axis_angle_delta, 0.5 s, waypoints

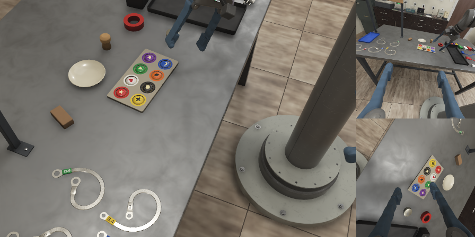R 451 -256 116, 41 -13 -90, 86 -27 43, 80. L 430 184 232, 41 -79 -46, -88 -47 1, 124. Camera 920 271 776, -37 -44 -82, -77 63 1

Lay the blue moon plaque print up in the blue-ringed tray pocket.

right position: -2.4 4.1 3.5; rotation: 0.00 -0.01 1.00 21.1
left position: 0.0 0.0 0.0
